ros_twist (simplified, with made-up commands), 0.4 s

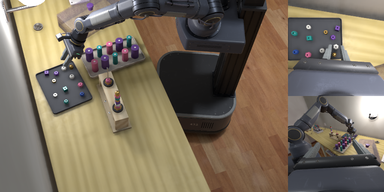R 268 -79 301, 33 94 -10, 94 -33 -6, 110. L 659 350 64, 45 22 -87, 44 -90 0, 28. Base. Camera 289 1452 1537, 1 -54 -84, -100 -6 3

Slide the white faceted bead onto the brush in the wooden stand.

right_twist: {linear: {x: -0.001, y: 0.000, z: 0.000}, angular: {x: 0.00, y: 0.00, z: 0.00}}
right_gripper: {position: 0.110}
left_twist: {linear: {x: 0.012, y: 0.003, z: -0.030}, angular: {x: 0.00, y: 0.00, z: 0.00}}
left_gripper: {position: 0.028}
cmd_vel: {linear: {x: 0.000, y: 0.000}, angular: {z: 0.000}}
